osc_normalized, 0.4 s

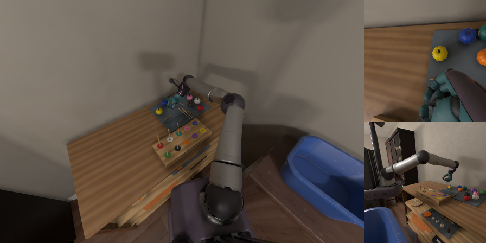R 621 147 157, -71 40 -58, 71 41 -58, 2, tips 18 35 106, 18 59 108, 6 43 74, -10 40 66, -22 39 60. Base. Head -8 50. Camera 19 143 760, 63 -9 -77, -14 -99 0

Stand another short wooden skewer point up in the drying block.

[0.178, -0.002, -0.193, 0.018, -0.492, 0.393, 0.97, 0.000, 0.000, 0.000, 0.000, 0.000, 0.000, 0.000, 0.000, 0.000, 0.000, 0.000, 0.000, 0.000, 0.000, 0.000, 0.000, 0.000, 0.000, 0.000, 0.000]
